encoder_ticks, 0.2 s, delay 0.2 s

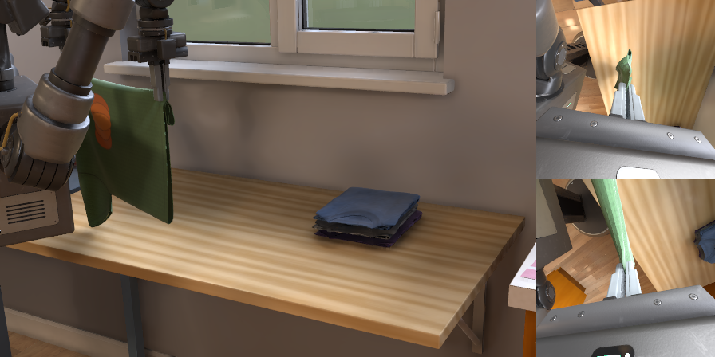R joints 157 22 -107 118 -66 59 -93, 344 -138 382, 0 0 -100, 98 21 0, 4. L joints 170 45 -105 136 -79 69 102, 254 278 380, 0 0 -100, 98 21 0, 3. Torso joints 635. Base. Camera -130 -1582 662, 42 86 -30, 89 -45 -4
3840,2299,829,3389,1298,2722,995,4,3979,2560,850,3595,1147,2829,3213,3,635,0,0,2048

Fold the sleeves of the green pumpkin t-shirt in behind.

3818,2303,837,3410,1310,2695,1035,0,3947,2565,841,3601,1153,2790,3196,1,635,0,0,2048
